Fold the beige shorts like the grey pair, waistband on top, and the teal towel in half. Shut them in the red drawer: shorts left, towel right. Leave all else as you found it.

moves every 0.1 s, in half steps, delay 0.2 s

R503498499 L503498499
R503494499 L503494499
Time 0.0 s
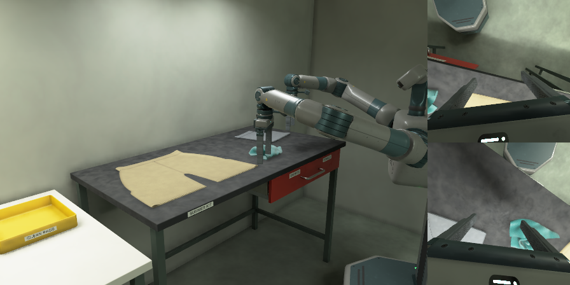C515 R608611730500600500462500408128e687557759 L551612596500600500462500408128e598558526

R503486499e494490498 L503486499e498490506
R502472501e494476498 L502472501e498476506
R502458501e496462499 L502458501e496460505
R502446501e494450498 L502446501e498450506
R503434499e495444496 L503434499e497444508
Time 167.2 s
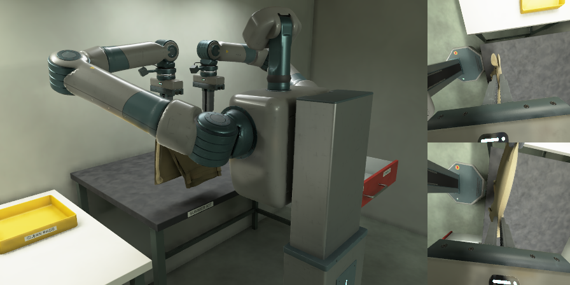C515 R492567578496600504430495571008e561509627 L457567547497600504430495571007e404511481

hold
hold
hold
hold
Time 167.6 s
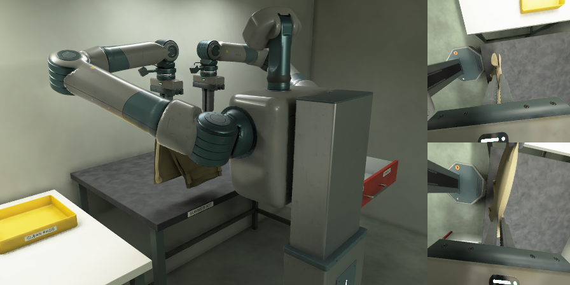C515 R492567578496600504430495571008e561509627 L457567547497600504430495571007e404511481

hold
hold
hold
B499497500
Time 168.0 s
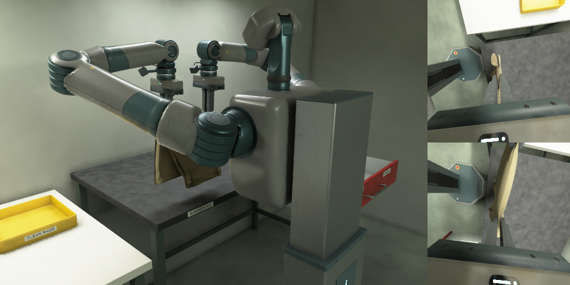C515 R492567578496600504430495571008e561510627 L457567547497600504430495571007e404511481

B496493500
B493487500
B490480500
B488474500
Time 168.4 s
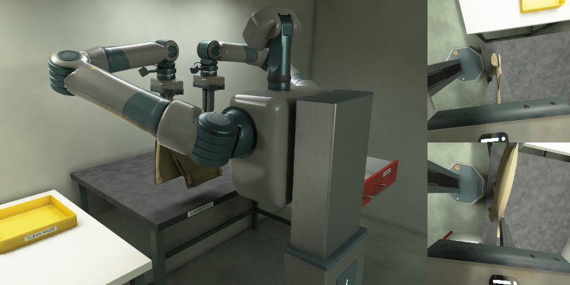C515 R493567579497600504430495571008e563509627 L457567547497600504430495571007e405511481

B485469500
B482464500
B479459500
B477455500
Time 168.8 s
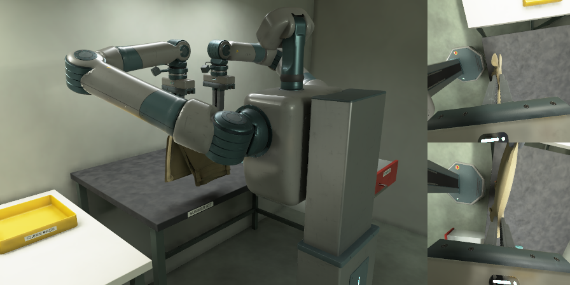C515 R502567581497600504430495571008e573509631 L466567550497600504430495571007e416511485

B475451500
B473446500
B472443499
B470440499
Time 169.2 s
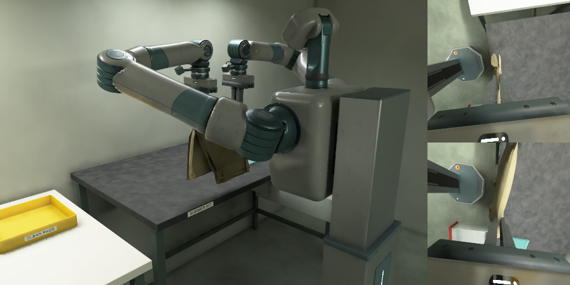C515 R524567588497600504430495571008e593509637 L488567557497600504430495571007e436511491

B469437500
B468435500
B467434500
L503498499 B466433500
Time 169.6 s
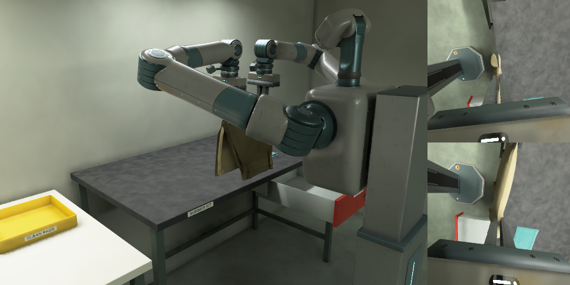C515 R551567597497600504430495571008e620509646 L515567566497600504430495571007e462511500

B466432500
B466432499
B466433499
B467434500
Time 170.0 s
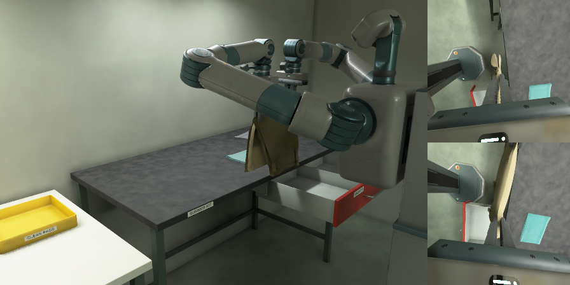C515 R581567607496600504430495571008e650509656 L545567576497600504430495571007e493511510

B468436500
B469438500
B471441500
B472444500
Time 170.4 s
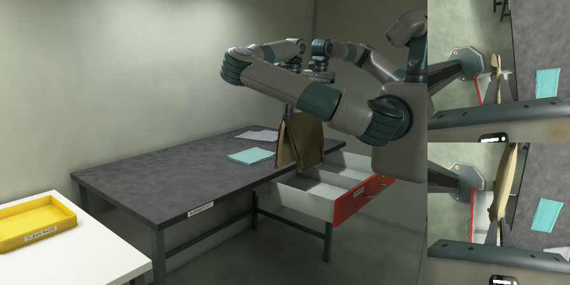C515 R607567616496600503430495571008e680510665 L572567584496600504430494571007e522511520

B474447500
B476451500
B478456500
B480461499
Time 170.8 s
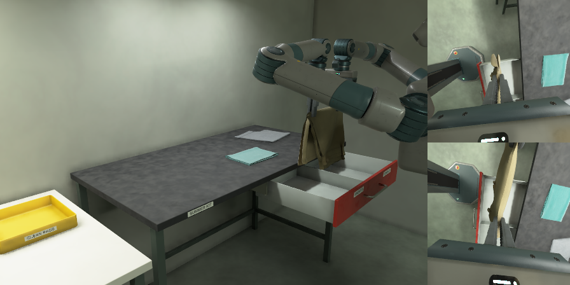C515 R634567624496600503430495571008e706510673 L598567593496600504430495571007e548511528

B482465499
B485470500
B488476501
B491482500
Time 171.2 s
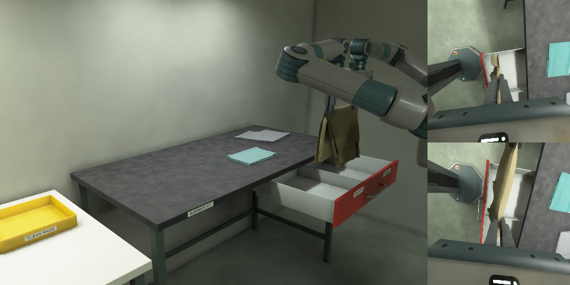C515 R655567631496600503430495572008e724510679 L619567600496600504430494571007e566511534

B494488500
B497494500
hold
hold
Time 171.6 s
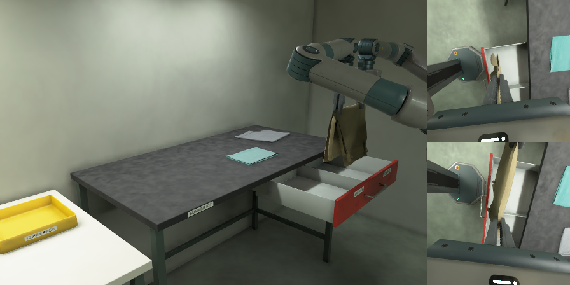C515 R664567634496600503430495572008e733510682 L628567603496600504430494571007e575511537

hold
hold
hold
R503498499
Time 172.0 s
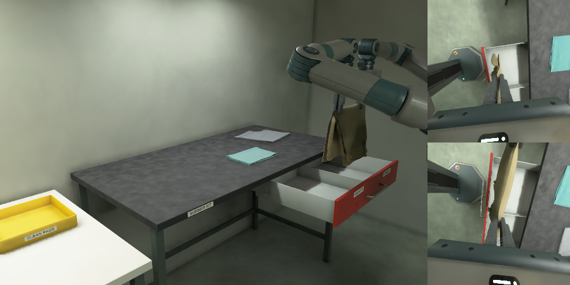C515 R663567634497600504430495572008e733510682 L628567603497600504430495571007e575511537

hold
hold
hold
hold
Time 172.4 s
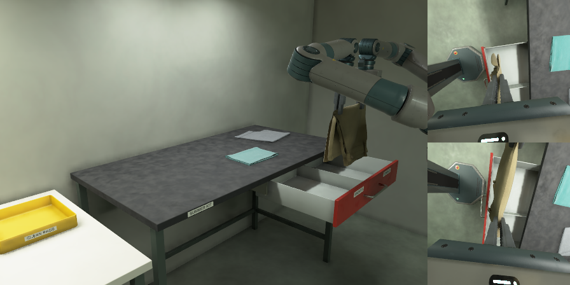C515 R664567634496600504430495572008e733510682 L628567603497600504430494571007e575511537

hold
hold
hold
hold
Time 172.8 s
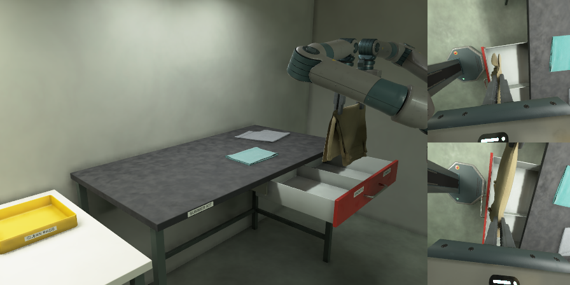C515 R664567634496600504430495572008e733510682 L628567603497600504430495571007e575511537

hold
hold
hold
hold
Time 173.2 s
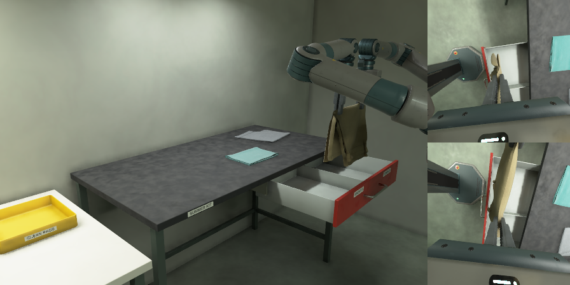C515 R664567634496600504430495572008e733510682 L628567603497600504430495571007e575511537

hold
hold
hold
R496512501 L496514501
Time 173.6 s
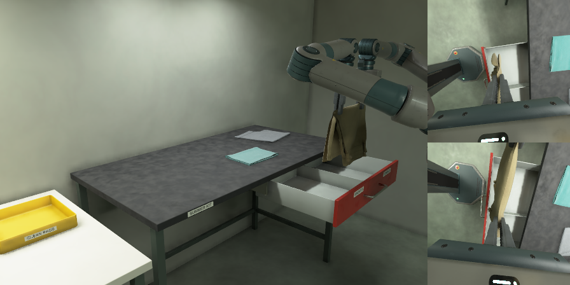C515 R664567634496600504430495572008e733510682 L628567603497600504430495571007e575511537

R489528502 L489530502
R483546505498500499500 L483548505498500499500
R481558506 L482558504
R485568505 L484566503496500499500
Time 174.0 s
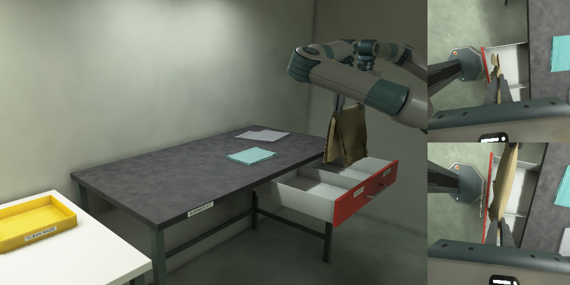C515 R663569634496600504430495572008e732511682 L628569603496600504430494571007e575513537

R490574503499498497500 L489574500
R498582499 L496582499498500499500
R501588498e487554512 L501588498499500497500
R503592497498500499500e492554512 L502594494
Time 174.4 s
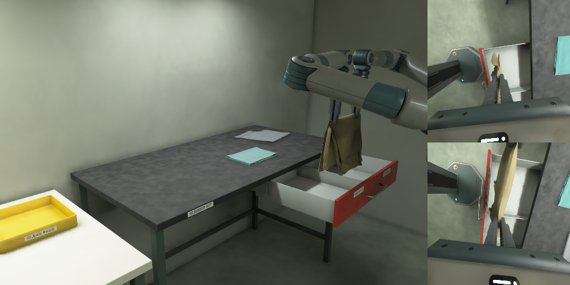C515 R660580635497600502430496571008e729518684 L625580604497600502430497571007e572520537

R504594495e490554509 L504596495499500497500
R506596494499500497500e492558512 L507596492498500499500
R509594493499500497500e490560509 L507594492498500499500
R506590494e491560507 L507590492498500499500e495554509
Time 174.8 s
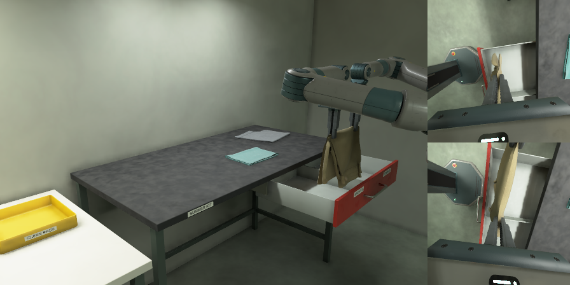C515 R660595635498600501430498571008e728526686 L625595604499600502430498571007e570530538

R506586496498500499500e494556506 L504586495e494554504
R500578500 L498578499e498546506
R496570505 L494570504
R493560508 L491560507500500500500
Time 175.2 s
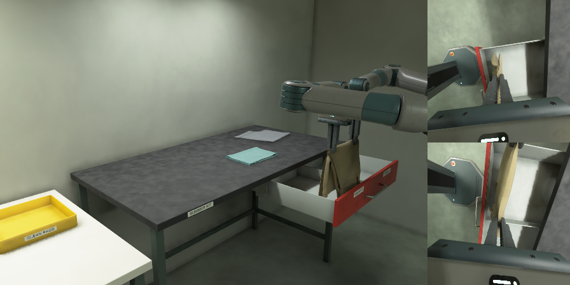C515 R661611634500600500430500571008e726536687 L625611603500600500430499571007e569539540

R491550507 L491550507
R494530506 L494532504
L497516503
R500502500
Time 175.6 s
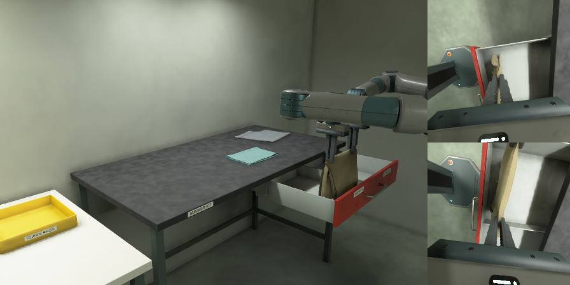C515 R660621635500600500430500571008e725543688 L624621604500600500430500571007e569546540

hold
hold
hold
hold
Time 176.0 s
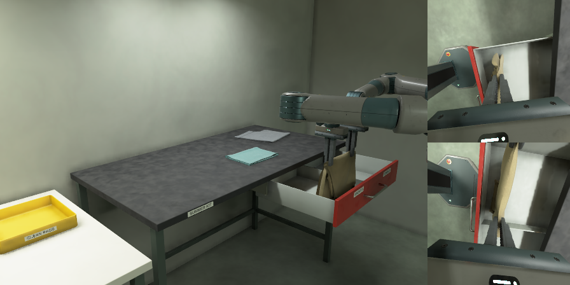C515 R659624636500600500430500571008e725544688 L624624605500600500430500571007e569547540

hold
L499496496
R501496498
hold
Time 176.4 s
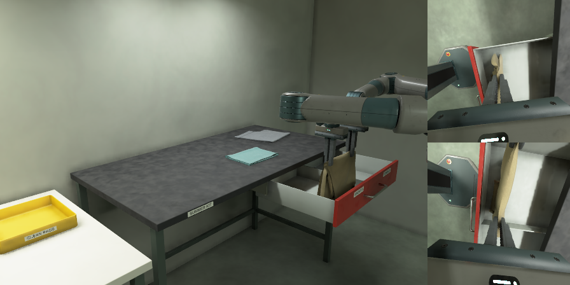C515 R659624636500600500430500571008e725544688 L624624605500600500430500571007e569547540

hold
hold
hold
hold
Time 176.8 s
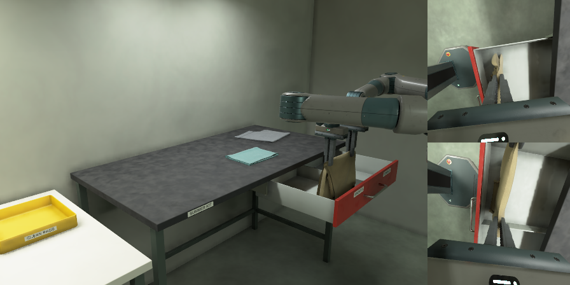C515 R659624636500600500430500571008e725544688 L623624605500600500430500571007e569547540

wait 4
R490514509502500501500 L490514509501500503500
R477532524505500504500 L477532524503500503500
R462552540506500506500 L461552537504500506500
R451562548507500509500 L449564548507500509500
R443570558510500512500 L442572556510500512500
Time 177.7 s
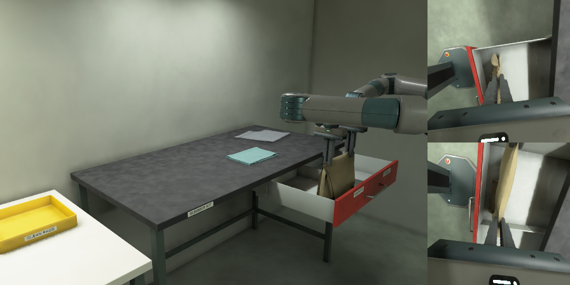C515 R658625637499600500430499571008e724546688 L623625605499600501430499571007e569548540

R439578563516500514500e483542494 L437578563516500514500
R435582568519500517500 L434582566519500517500
R433582568520500520500 L432582567520500520500
R437578564522500523500 L435580564522500523500
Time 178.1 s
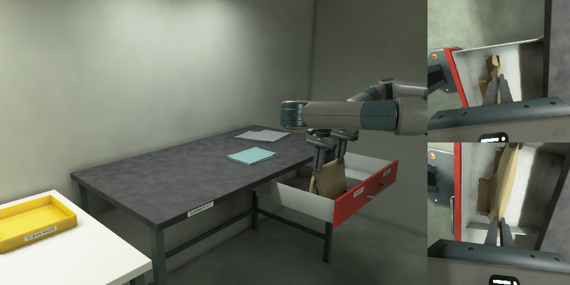C515 R648638646494600506430492571008e722553687 L613638615494600506430492571007e570555542

R440572561522500523500 L438574561522500523500e512544515
R449564554520500520500 L448564551520500520500
R457552544517500517500 L457552542517500517500
R473532529512500513500 L471532528513500511500
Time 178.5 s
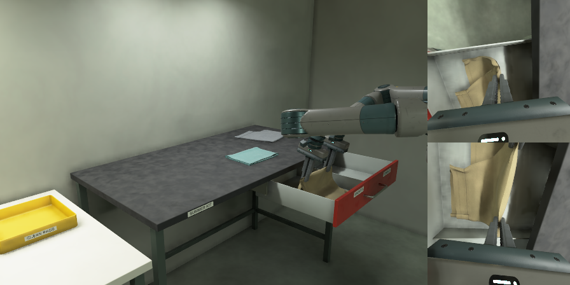C515 R638651657484597517432477569008e720561686 L602651626483597516432477569007e572564544

hold
R496502505
hold
hold
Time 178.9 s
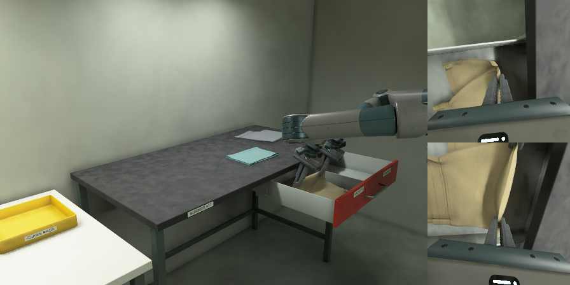C515 R632658663476594524434466567008e719566685 L597659632477594524434467567007e573568545

L501498498
R500500500 L500500500
R494506506502500501500 L494506504501500503500
R487514512 L488516510
R479524522503500503500 L481526519502500505500
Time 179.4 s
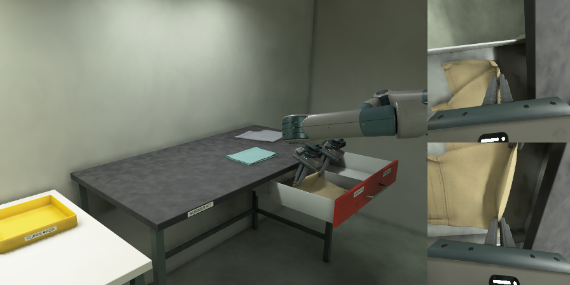C515 R632659663476594524434466567008e719566685 L596659632476594524434466567007e573568545

R473532529504500506500 L474532525504500506500
R470536532506500506500 L471536528506500506500
R467534533506500506500e481524487 L470536530506500506500
R470530530506500506500e481518489 L472530526
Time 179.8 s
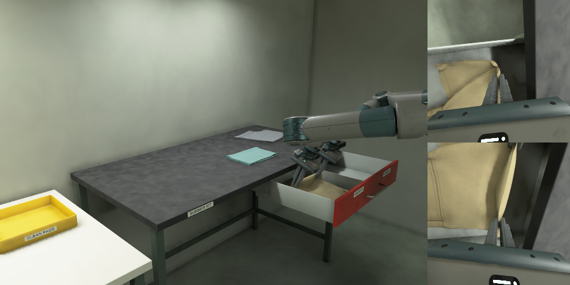C515 R629662666475593525434464566008e717569684 L594662635475593525435464567007e574571547

R476526525 L475524523505500504500
R486516516505500504500 L485516514
L492506506503500503500
L497500501
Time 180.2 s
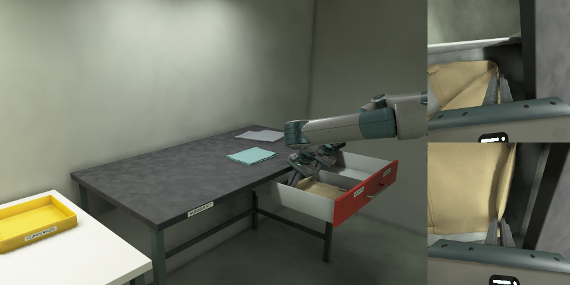C515 R623668672472592528436461566007e715572682 L589668640472592528436461566007e576575548

hold
hold
hold
hold
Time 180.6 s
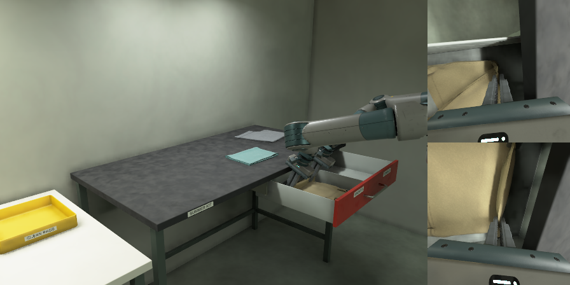C515 R622669673471591529436459565007e714573682 L588669641471591529436459565007e576576548

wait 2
R500494500500500500514 L501494498500500500515
R500492500500500500528 L500490500500500500529
R500488500 L500488500
R501488498 L502488501
R501488498 L503488499
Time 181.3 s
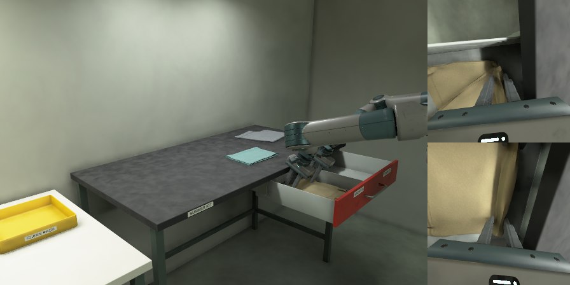C515 R622669673471591529436459565027e714573682 L588669641471591529436459565027e576575548

R503488497 L503486497
R506482494 L505480493
R508474490 L508472490
R511462487 L511462487
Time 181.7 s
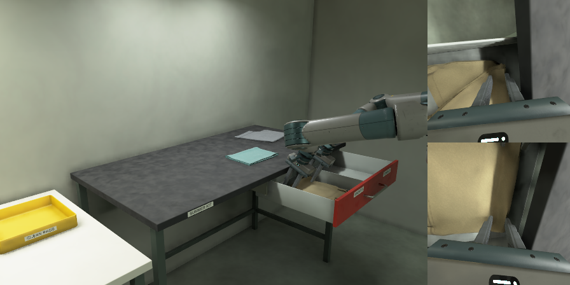C515 R622667673471591529436459565035e714572682 L588667641471591529436459565036e576574548

R516450485 L516452485e491470495
R521438482498500499500 L519440481498500499500e489460494
R523430476497500497500 L525430477497500497500e489456494
R527424471494500494500 L529424472494500494500e489452494
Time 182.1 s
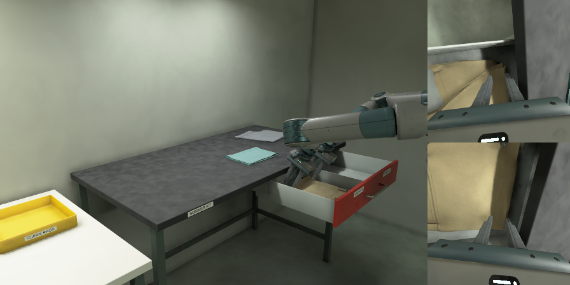C515 R624662671471591529436459565035e716569683 L589662639471591529436459565036e574571547

R528420470491500490500 L528420470491500490500
R529422472488500487500 L527422471488500487500
R527426473488500487500 L527426473488500487500
R521436478488500487500 L522436480487500489500
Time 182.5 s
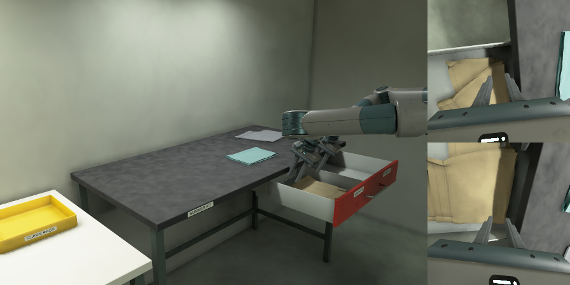C515 R628650667473593526435463566035e718561685 L593650635474593527435463566036e572563545

R517450483491500490500 L517448483489500490500
R510468489494500494500 L510466489
hold
hold
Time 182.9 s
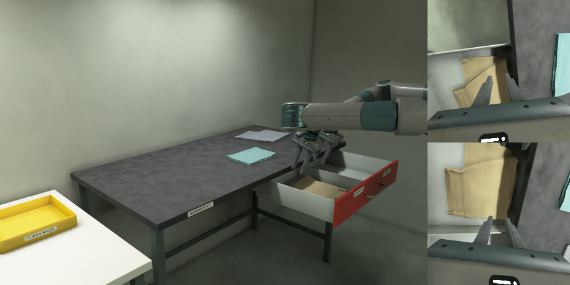C515 R631639664480596520433472568035e719554686 L597639631480596520433472568036e571556545

R501496498
hold
hold
R500484500495500496504 L500484500495500496503
R497468503491500490509 L497468503490500492509
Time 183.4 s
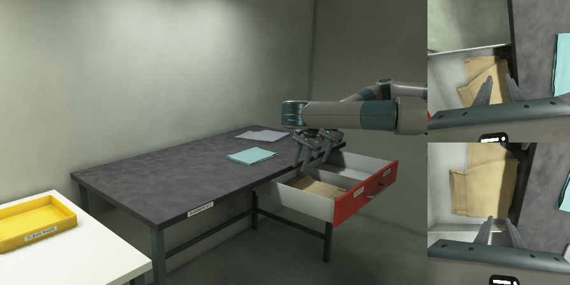C515 R632637663481596519432473569035e719552686 L597637631482597519432474569036e571555545

R490454509486500485500 L490452509486500486500
R486450516483500481505 L486448514483500483504
R477452522480500480500 L478452520480500480500
R470458525478500479504 L470458525478500477504
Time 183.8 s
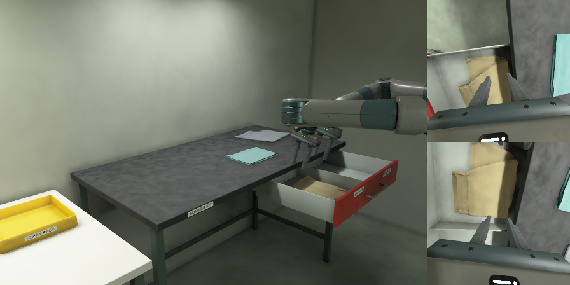C515 R631634664485598515431479570044e718550686 L597634632485598514431480570045e571553546

R459466526478500479500 L460466528478500477500
R450472527480500480500 L451474531480500478503
R448480528481500481500 L447482530483500483500
R451486525485500484500 L451488525486500486500e534502559
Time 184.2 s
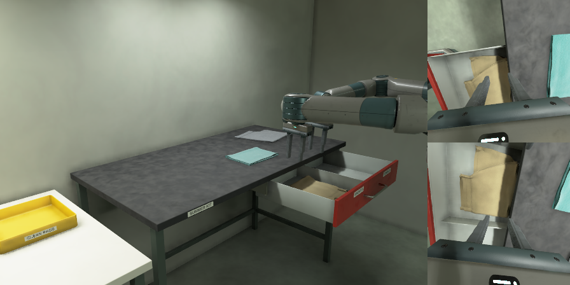C515 R627627668497600503430496571053e711547683 L592626636498600502430497571053e574550552

R469494516 L469494516491500490500
R485496507497500497503
hold
R503496499 L503496499
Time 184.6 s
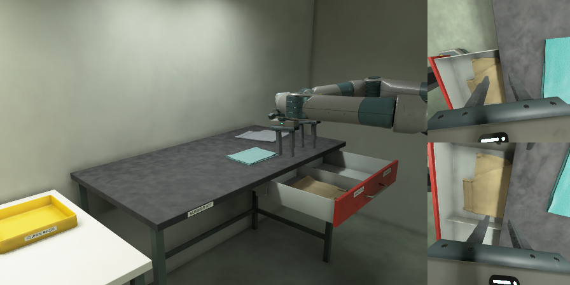C515 R618624672507599492430511571053e699548677 L584624640508599493430511571056e579550560

hold
hold
hold
hold
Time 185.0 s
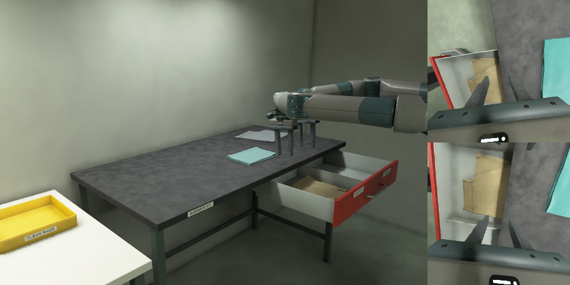C515 R618624673507599492430511571056e698548676 L583624641508599492430511571056e580550561

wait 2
L501498498
B502501500
B506501500
B513502500
B520504500
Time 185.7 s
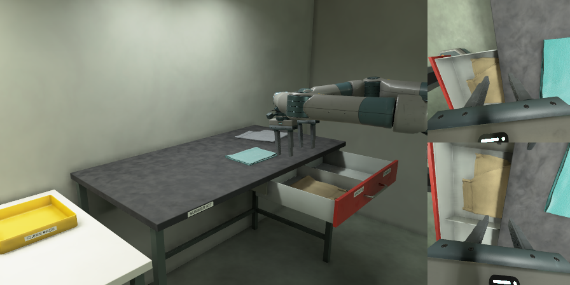C515 R618624673507599493430510571056e698548676 L583624641508599492430511571056e579550561

B527506500
B533507500
B539507501
B543508501
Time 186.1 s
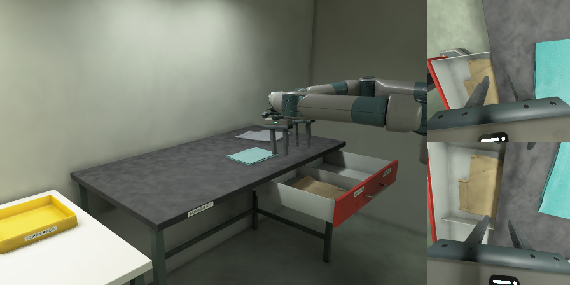C515 R612624677507599493430510571056e691549681 L577624645508599492430511571056e573550565

B546509500
B548510500
B550510500
B550510501
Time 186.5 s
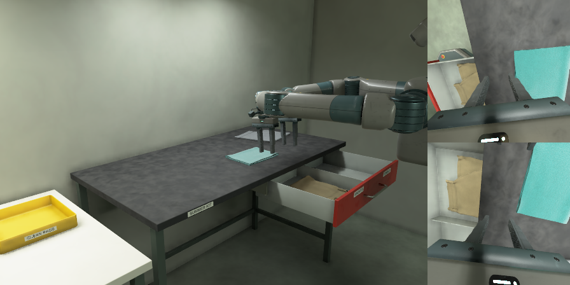C515 R598624686507599493430510571056e676548691 L563624654508599492430511571056e558550575

B550510501
B548509500
B546509500
B542508500
